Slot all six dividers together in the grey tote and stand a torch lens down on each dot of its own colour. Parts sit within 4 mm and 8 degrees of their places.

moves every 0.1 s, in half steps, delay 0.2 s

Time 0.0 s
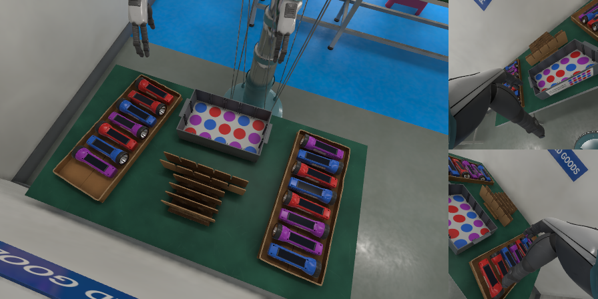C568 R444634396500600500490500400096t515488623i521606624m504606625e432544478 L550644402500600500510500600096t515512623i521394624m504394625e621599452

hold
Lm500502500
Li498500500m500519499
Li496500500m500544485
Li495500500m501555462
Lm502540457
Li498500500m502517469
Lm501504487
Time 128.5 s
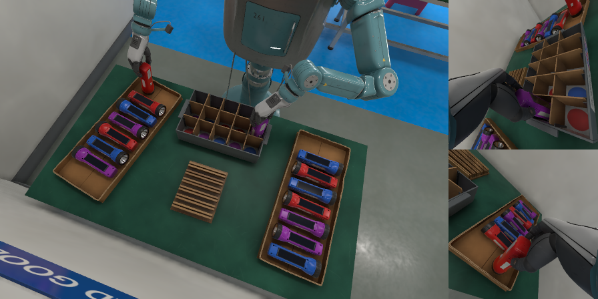C568 R425677405495600503450500413023t515520624i516572625m506544568e435650494 L538677347499600492590504544022t515478624i516427625m507455563e630648366

hold
hold
hold
Rt500510499i501491499 Lt501492499i501508499
R502502500t500515497i501486497m500501499 L500506500t501500500i500501500
R502482500502494500500t500517497i501484497m500501498 Lt500501500i500499500
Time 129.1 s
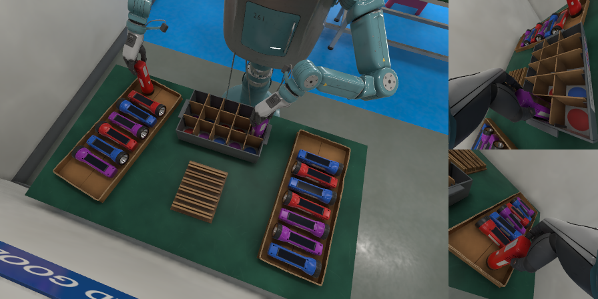C568 R423678406494600503450499413023t515520624i516572625m506544567e435650496 L538677347499600492590504544022t515478624i516427625m507455563e630648366

R502454498500486498500i501484496m500500497 L500502500t500501500i500498500
R512426492501478496500m500500497 L500488502t500501500i500498500
R527416487501474496500 L500470502t500502500i500497500
R554426479501472496500 L498450500i500498500
R576446469501472496500 L502440498i500500499e494466482
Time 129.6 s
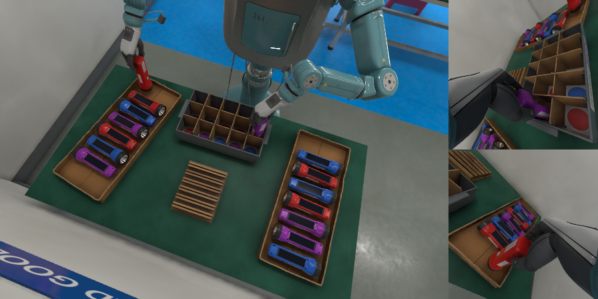C568 R425667405495600503461501408022t515521624i515572625m506544564e431642493 L538676347500600492590503544026t515480625i516424625m507455563e630647365

R585458467501474494500e472452457 L521440490500492502500t500502500i500501500m500501505
R585462467499474494500e483480445 L541450482499484504500m500500506
R587462465499474494500e492508425 L565480473499476506500i500500501m500500506
R589462464499474494500e500526406 L583510467496468507500m500500506
R590464462501472494500 L591536464496466507500m500501505
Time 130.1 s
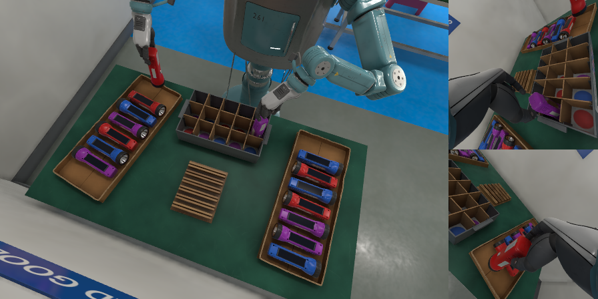C568 R445653397498600503485503401022t514521624i515572625m506544564e425634480 L543662345498600492586506550028t515483625i516424625m507456568e636640364

R592466462501472496500 L589548464496466507500
R592472462499472496500 L587554465496468507500
R594480463499472496500 L585556465494468507500m500500501
R594488463501474494500e529504410 L585558467494468507500
R594494463501474494500e527492422 L585560467496468507500
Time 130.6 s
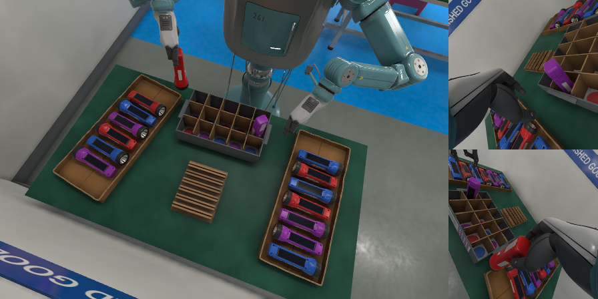C568 R469645388502600503510503401022t514521624i515572625m506544564e429639452 L567672335495599487566513574028t515483625i516424626m506456573e657640378

R591502464499472494500e529498432 L578566470496470507500
R583512467499474494500 L567574473497474505500
R558526476499478496500 L545570483497482503500
R534538487499480496500 L524558491
R513540497501484496500 L509534498
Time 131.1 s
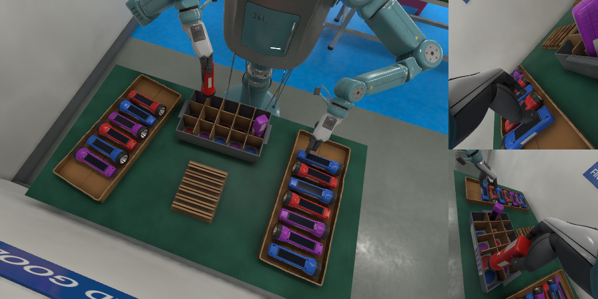C568 R493646378505600505534503406022t514521624i515572625m506544564e437641435 L586690327492598483544519588028t515483625i516424626m506456574e667640388

R504534499500490498500 L500512500500498500500
R500520500
L500500500
hold
hold
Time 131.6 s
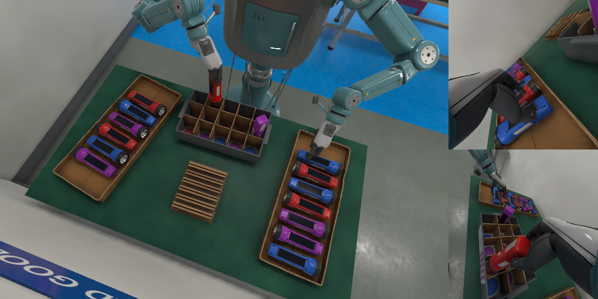C568 R496654377506600506543502410022t514521624i515572625m506544564e438645437 L588696326492598482541520589028t515483625i516424626m506456574e667641389

hold
L497514497500502502500
L495528497498502502500
L497540497
L498542500
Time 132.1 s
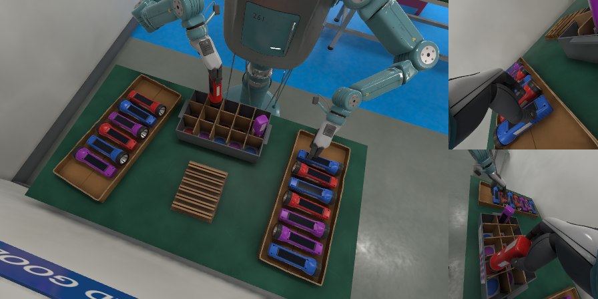C568 R496654377506600505543502410022t514521624i515572625m506544564e438645437 L588698326491598482542520588028t515483625i516424626m506456574e666643389

L500538500
L500532500e494510501
L500520500
hold
hold
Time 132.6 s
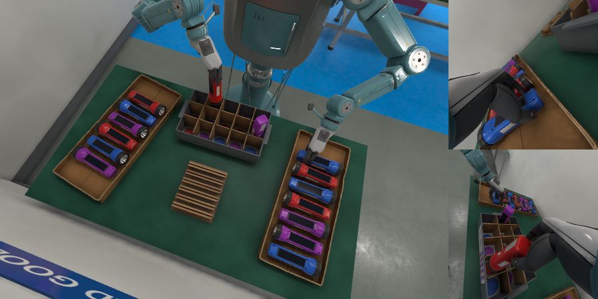C568 R496653377506600505543502410022t514521624i515572625m506544564e438645437 L587707326491598481542521588028t515483625i516424626m506456574e664647390

Li499499500
hold
Lt500494500i500506500
hold
Li500507500
Lt500497499i500504499
Lt500495499i500506499m500500497
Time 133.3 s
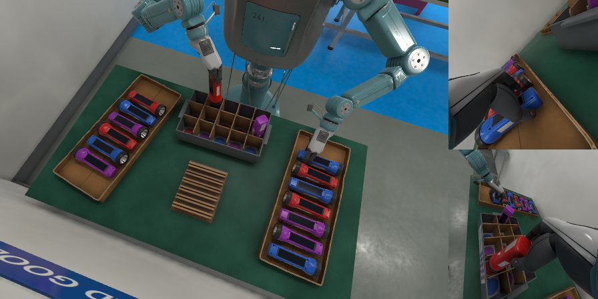C568 R496654377506600506543502410022t514521624i515572625m506544564e438645437 L587708326491598481542521588024t515480625i515427626m507456574e664647390

Li501505499
L500488500502500500500m500500497
R500498502498498502500 L500464498504500499500m500500497
R500504502 L500442498507500497500
R500512502498500502500 L498430500507500495500m500500497
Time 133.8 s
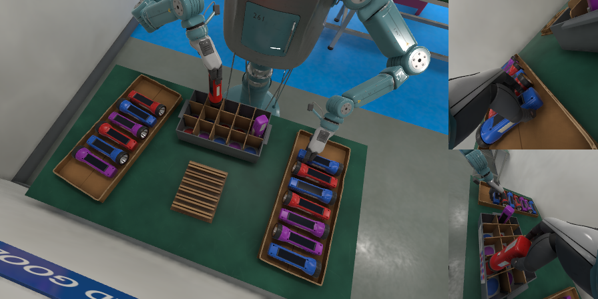C568 R496653377506600505544502410022t514521624i515572625m506544564e437645438 L587705326492598483542519589024t515480625i515427626m507456570e665645389

R500528502498500502500 L498426500509500496500
R500544502 L498426498509500496500
R500560500 L505428495509500496500
R500570500 L516432491509500496500
R500568500 L532444482509500494500
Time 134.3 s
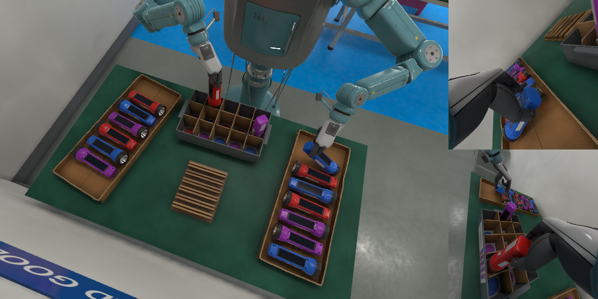C568 R495663378505600503544501410022t514521624i515572625m506544564e437649442 L588686325495599490543511590024t515480624i515428626m507456567e666637385

R500560500 L549462474508500491500
R500548500 L560482470506500489500
R500534500 L566492467504500489500
R500520500t500517496i503484496m500501499 L562500470504500491500
R500508500 L552508474501498494500
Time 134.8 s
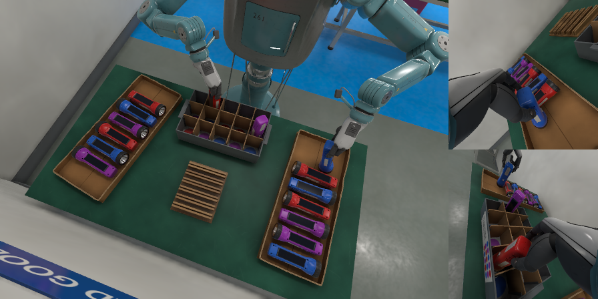C568 R495677378505600503544501410022t514521624i515572625m506544564e439655449 L601677319503600497543502590023t515480624i515428626m507456567e669629386

L539510482
hold
L504508499500500498500
hold
hold
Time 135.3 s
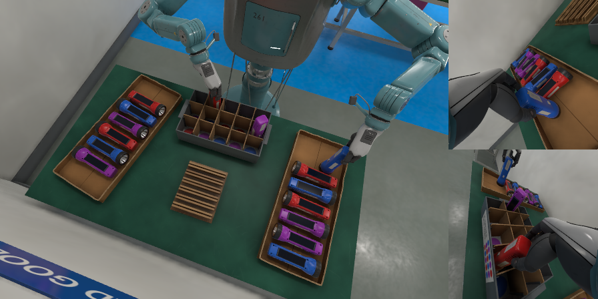C568 R496678378505600503544501410022t514521624i516572625m506545563e439655449 L609677315506600497543500590023t515480624i516428626m507456567e671627387

R500502500t501512498i501488498 Lt500493499i500506499
Rt500504499i500496499 L498502502t501488498i501511498
R500500500t500499500i500501500 L498478502500504500500t501483496i501516496m500500498
R500496500t500499500i500501500 L495448503502508500500
R500484500t500498500i500502500 L486418509502512500500t501483496i502517496m500500497
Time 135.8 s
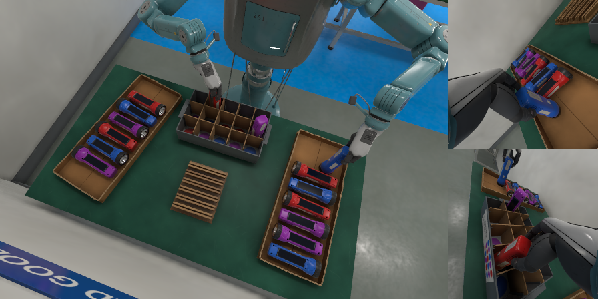C568 R496678378505600503544501410024t514520624i516573625m506545563e439655449 L609676315506600497544500590022t516479624i515428626m507456567e671627387

R500468500t500498500i500502500 L470408518502516500500m500499498
R500450500t500496500i500503500 L448416532502516502500m500499498
R496440501500502500500t500497500 L430430542503516503500
R476438505498508500500t501498500m500499505 L422440549504516501500e468504460
R453444510496516501500m500498507 L420442550504514501500
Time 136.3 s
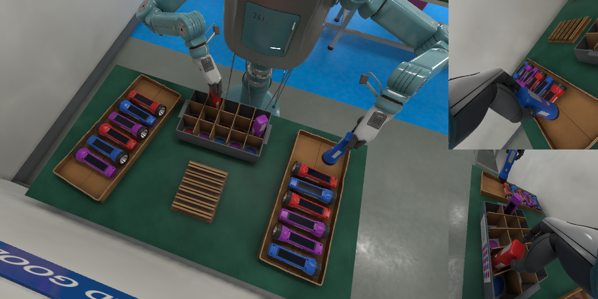C568 R495668378505600503543501410030t514516624i516577625m506545563e438652445 L599655321505600498555499584022t516479624i515428625m507455563e668625383

R423474516496526501500i499501500m500498507 L420440550504514501500
R404506520493534503500m500500506 L420440550504516501500
R395528523493536503500m500500505 L420442550502516500500
R397534525491536502500 L418446550502514502500
R397538523491536502500 L415452553503514503500
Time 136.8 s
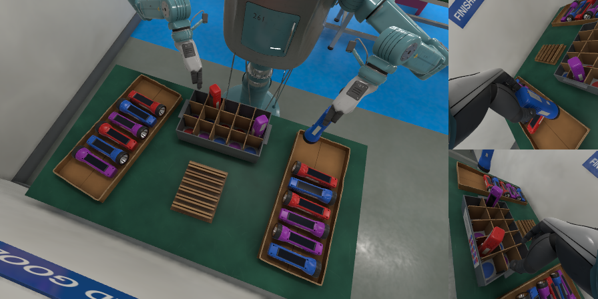C568 R475664382503600497520496402030t515516624i515578625m506543573e429645461 L578639335504600500566497575022t516479624i515428625m507455563e654625369

R397538523493538505500 L413460555504516501500
R397540523493538505500 L410470557504516501500
R397540523491536504500 L410480557504516501500
R397538523491536502500 L408488558503514503500e420482473
R399538523493536503500 L406494560503514503500e425466480
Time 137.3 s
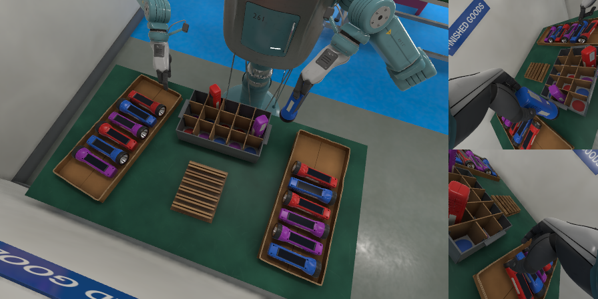C568 R447674388498599489487489401030t515516624i515578625m506543574e425634485 L555630350503600502576496565022t516479624i515428625m507455563e632622358

R399538522493536503500 L406500560502516502500e421468485
R399540522491536504500 L410504557502516502500
R404548520491534504500 L429522544503514503500
R414556519493532503500 L451542530503514503500
R444560513496522501500 L476556515502512502500
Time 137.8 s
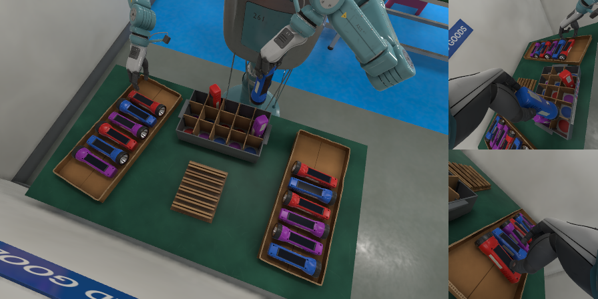C568 R420685393492598484457482412030t515516624i515578625m506543574e425621492 L531631365502600504584496554022t516479624i515428625m507455563e611617354

R474556507498510502500 L493558505502510502500
R491534502500504502500 L502560500502508500500
R498512502 L502560500502508500500
L500556500502506500500
L500548500502506502500
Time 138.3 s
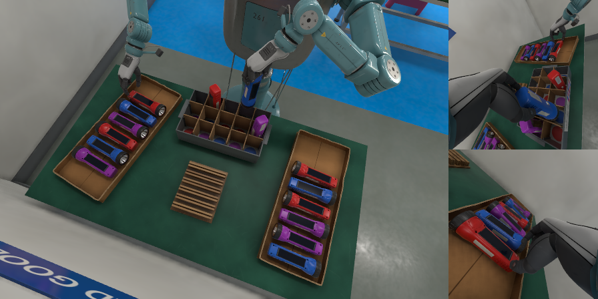C568 R412696395489598483448480417030t515516624i515578625m506543574e427631493 L528647367502600505589496546022t516479624i515428625m507455563e613627355

L502528500
L502508500500502500500
L500500500
Lt500484497
hold
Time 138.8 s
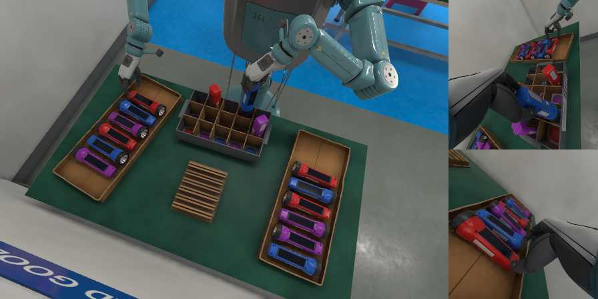C568 R412696395489598483448479417030t515516624i515578625m506543574e427631493 L528653367502600506590496543022t516479624i515428625m507455563e615632357

R500508498
R499522496
R497536495
R498544498
R500542500
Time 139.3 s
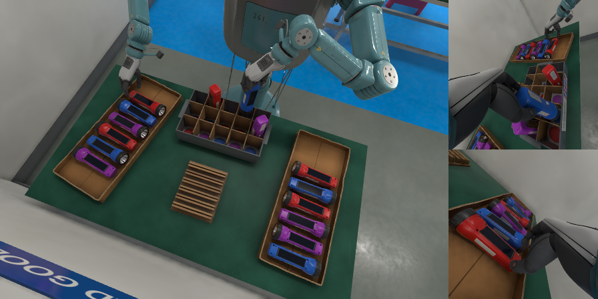C568 R412700395489598483448480417030t515516624i515578625m506543574e428635493 L528653367502600506590496543022t515479624i515429625m507455563e615632357

R500536502
R500526500
hold
hold
hold
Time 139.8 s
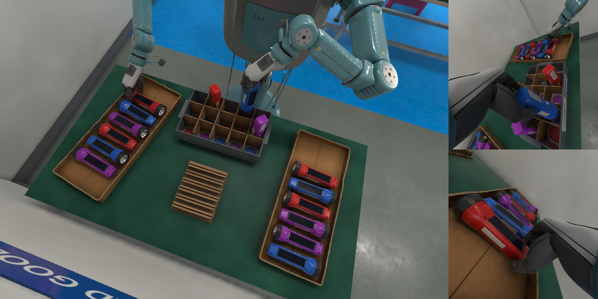C568 R412708394489598483448480417030t515516624i515578625m506543574e430642492 L528653367502600506590496543022t515479624i515429625m507455563e615632357

Rt500505500i500495500
hold
Rt500505500i500495500
Rt500504500i500499500
Rt500502500i500496500
Rt501503499i501495499m500500497
R498488500t501504499i501493499 L500500500498500500500
R498466500503500497500t500505499m500500497
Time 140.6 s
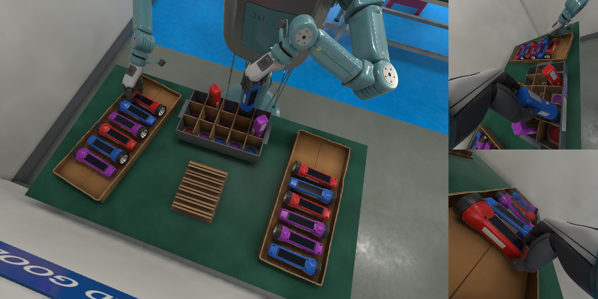C568 R412708395489598483448479417024t515520624i515574626m506543574e430642493 L528653367502600506590496543022t515479624i515429625m507455563e615632357

R498444500505500495500m500500497 L500500500496500499500
R500430500507500495500m500500497 L500500498496500499500
R498424500509500496500 L498506498496500499500
R498424498509500496500 L500516500
R503428495508500493500 L500532500498500500500
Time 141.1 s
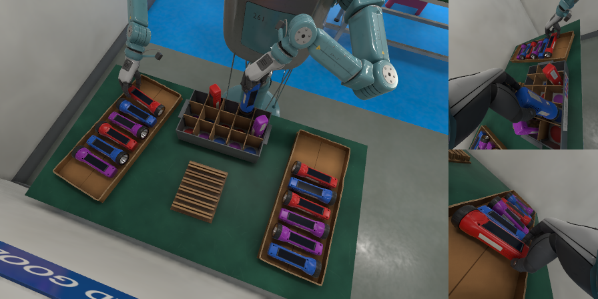C568 R412696395492599487447484417023t515519624i516572625m506543569e426630492 L528653366502600503590496543022t515479624i515429625m507455563e615631357

R515432489508500491500 L500548500
R529444480508500491500 L500560500
R545464469506500491500 L500568500
R555482463504500489500 L500566500
R560492460504500489500 L500558500
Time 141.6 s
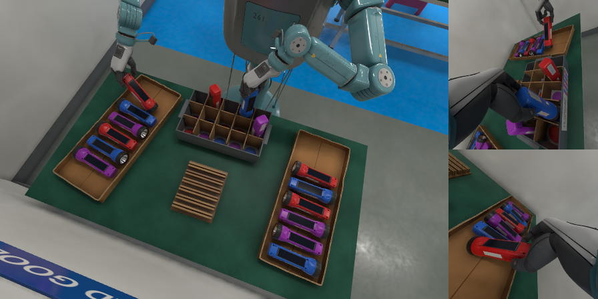C568 R416679392498600494446494416023t515520624i516572625m506543568e425630487 L528665366503600502590497543022t515479624i515429625m507455563e617639359

R557500461502498492500 L502546500
R550506468499498494500t502505500m500501499 L500532500
R535508479499500496500 L500518500
R516508491 L500508500
hold
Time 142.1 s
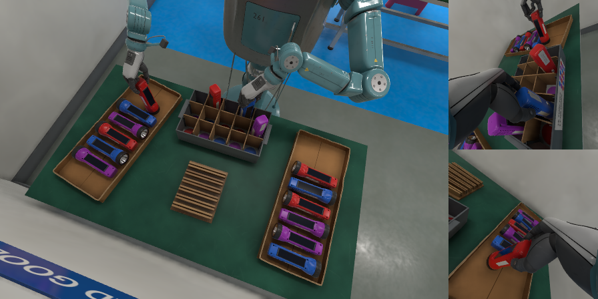C568 R431677382506600496447499415024t515520624i515572625m506544567e428643476 L528677366502600502590497543022t515479624i515429625m507455563e619645362

hold
Rt500507499i500494499 Lt501487498i501512498
R500502502t501512498i501489498 L500502500t500496499i500504499
R500480502500494500500t501517496i502485496m500500499 Lt500501500i500499500
R500450500502488500500m500500497 L500498500t500501500
R509418496502482500500t501517496i502484496 L502484500t500502500i500498500e497484493
R524404491502476502500 L500468500t500502500i500498500
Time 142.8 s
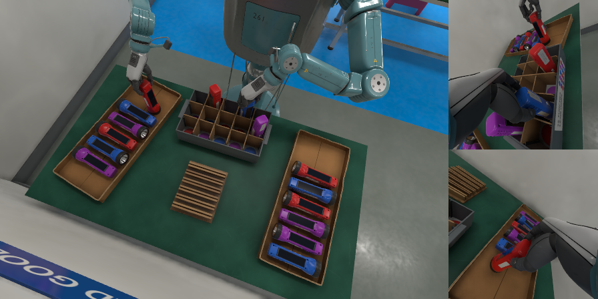C568 R432674382506600496449499414022t516521624i515572625m506544566e427641475 L528678366502600502590497543025t515481624i515427625m507455563e619645362

R548410484500474502500m500500498 L500450500t500504500i500495500m500501502
R570422478500474502500 L502440498500498500500i500496500m500501505
R579426474502476502500 L517438487500494500500t500501500i500498500m500502507
R581428474502476502500 L537446471498492502500m500501507
R581428474502476502500 L559466453495486503500m500500506
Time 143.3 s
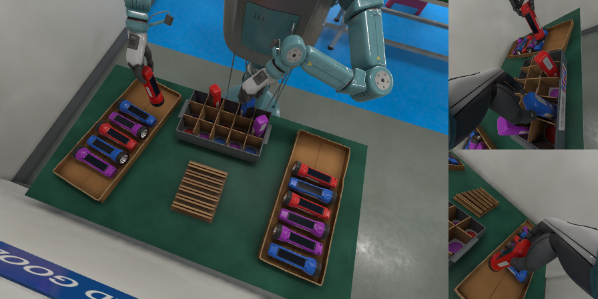C568 R443652378504600498469499405022t516521624i516572625m506545563e426638460 L529666366502600502590497544031t515485624i515422626m507456566e618637359

R583432475502476502500e518472414 L576488441495480503500
R588438472502474500500e517456422 L584502434495478505500
R592448471502474500500e517446430 L584506432495480505500m500500501
R596460469502474502500e525452430 L584512434495480505500
R601472468500474502500e536464428 L581520435495480503500
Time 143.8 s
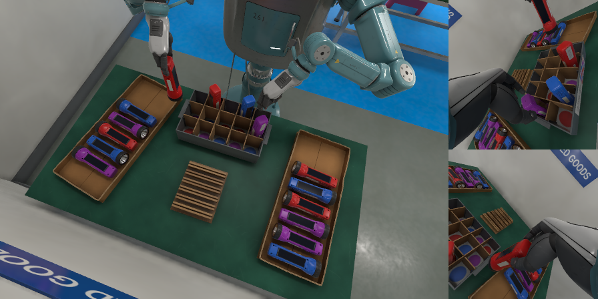C568 R466634371503600500491500400022t516521624i516572625m506545563e431629438 L546661352499600498582502558030t515484624i515422626m507457573e639634363

R605484467500476500500e536466436 L581528435493480503500
R603494467500476500500e542472439 L579532435493478505500
R603498469500476502500 L579534437495478505500
R600504470500476502500 L578538439495480505500
R581522474500476502500 L579538437493480505500
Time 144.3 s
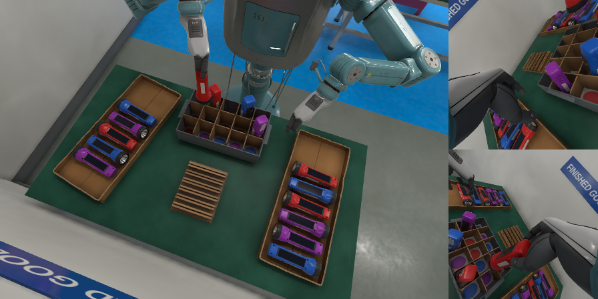C568 R493629362500600501514501401022t516521624i516572625m506545563e442621420 L567667334496600493569508572030t515484624i515422626m507457574e658632375

R555542483502476502500 L578538439495480505500
R526556493502480500500 L576536439495480503500
R507558497500486500500 L576536439495480503500
R500560500500488500500 L578538439493480505500
R500558502500488500500 L578540439493480505500
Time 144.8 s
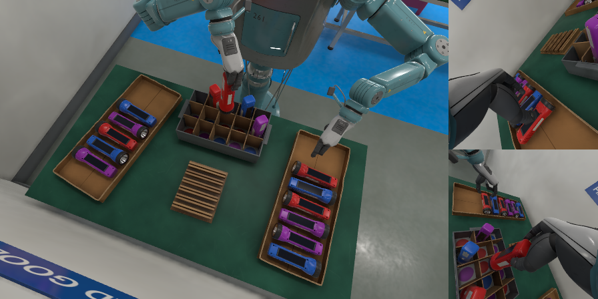C568 R508638358498600502533503406022t516521624i516572625m506545563e448626415 L588677317493599487555514583030t515484624i515422626m507457574e667630383

R500554500500488500500 L571548444495482503500
R500548500500488502500 L562556450495484503500e498506500
R500530500 L542560468496490501500e494514499
R500508500500498500500 L522552484498494502500e492520498
L507534497500498500500
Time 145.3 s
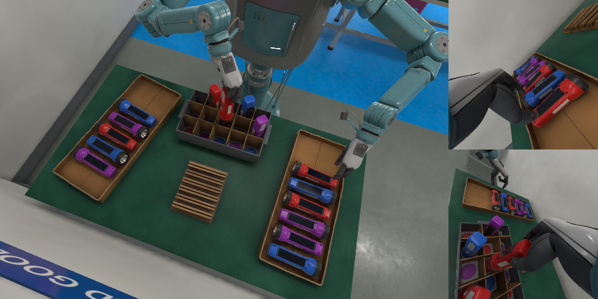C568 R508652358497600502543503410022t516521624i516572625m506545563e447634419 L607690302492598482540520589030t515484624i515422626m507457574e668631385

hold
hold
R500500500
hold
hold
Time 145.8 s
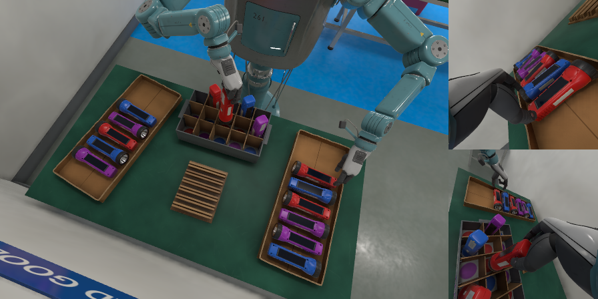C568 R508653358497600502544503410022t516521624i516572625m506545563e447634419 L608696301493598481539520590030t515484624i515422626m507457574e667633385

hold
L498498500
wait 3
L497516497
L495532495500500502500
L497544495
L498546498
